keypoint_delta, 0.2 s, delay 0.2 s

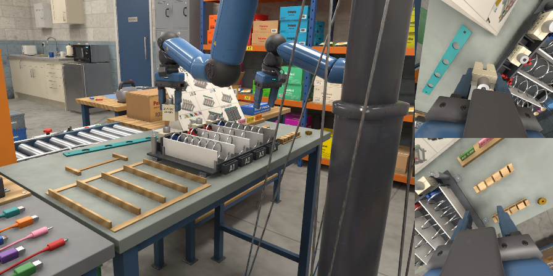R 216 228 1298, -10 97 20, 87 -1 50, 58. L -131 229 1226, 0 100 0, 94 0 -35, 49. Base. Camera 1219, 0 27 96, 100 -1 0

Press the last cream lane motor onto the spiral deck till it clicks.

R500500500 L515489486472501477526501520 B500500500
